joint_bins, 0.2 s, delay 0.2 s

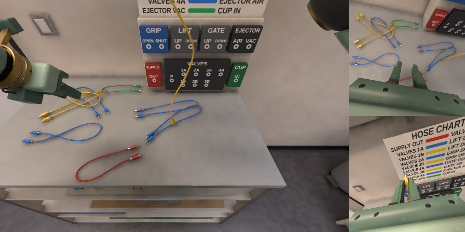R joints 130 -7 -68 60 74 -107 94, 636 61 1364, 95 -1 -31, -1 -100 -1, 13. L joints 111 70 -78 134 108 -102 90, 482 270 1058, 58 -5 -82, -10 -100 -1, 28. Torso joints 251. Base. Head 0 46. Camera 184 0 1286, 69 0 -72, 0 -100 0

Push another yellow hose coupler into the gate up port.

121 146 126 170 152 97 160 0 128 128 128 128 127 128 128 64 129 128 128 128 128 128
